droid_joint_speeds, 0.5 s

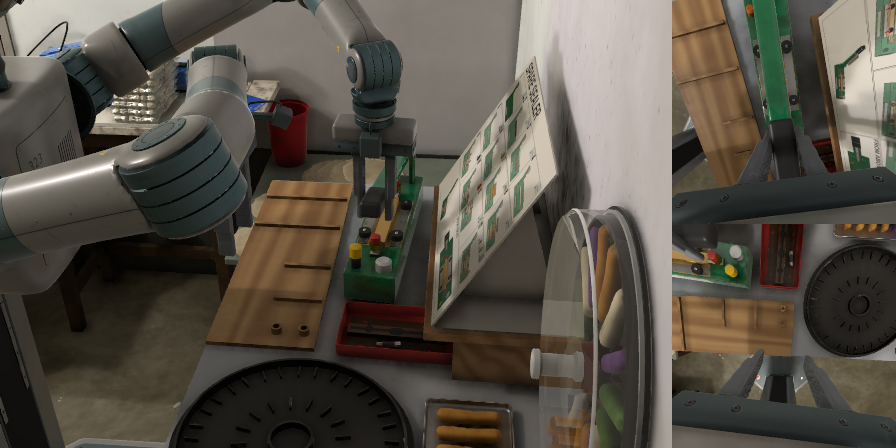R joints 113 21 -91 125 -68 84 -70, 408 -29 204, 0 0 -100, -12 -99 0, 70. L joints 116 28 -116 99 -69 75 -34, 609 134 153, 0 0 -100, 99 -12 0, 36. Torso joints 664. Base. Camera 689 -1047 870, -10 84 -53, 99 10 -3

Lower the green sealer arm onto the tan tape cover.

[0.00, 0.00, 0.00, 0.00, 0.00, 0.00, 0.00, 0.46, -0.12, -0.01, -0.05, 0.02, -0.12, -0.11, 0.05, 0.73, 0.000, 0.000, 0.000, 0.000]
